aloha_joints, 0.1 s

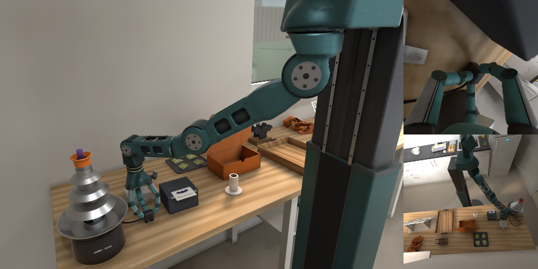R joints 45 49 34 -3 -79 -143, 449 -308 809, -8 57 -82, -12 81 57, 21, tips 0 -4 143, 23 13 152, -23 13 152. Torso joints 665. Base. Camera 548 474 1387, -35 -86 -36, -92 39 -3
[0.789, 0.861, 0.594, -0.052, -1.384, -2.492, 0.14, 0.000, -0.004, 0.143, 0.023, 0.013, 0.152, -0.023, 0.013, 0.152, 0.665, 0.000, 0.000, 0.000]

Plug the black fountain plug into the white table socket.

[0.790, 0.837, 0.695, -0.051, -1.461, -2.498, 0.04, 0.000, 0.000, 0.141, -0.011, -0.007, 0.131, 0.010, -0.006, 0.131, 0.665, 0.000, 0.000, 0.000]
